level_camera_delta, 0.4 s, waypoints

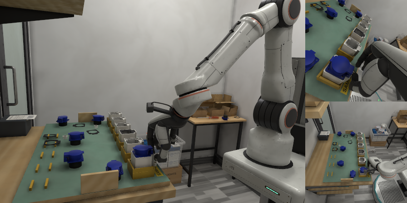R 26 335 682, -9 100 -3, -34 0 94, 10, tips 24 44 154, 25 89 157, 9 62 105, -14 57 94, -31 55 85. Base. Camera 380, 1 19 98, 100 -5 0

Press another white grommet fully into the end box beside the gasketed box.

R500516500500500500496t500504500i500497500m500500500r500500500l500500500
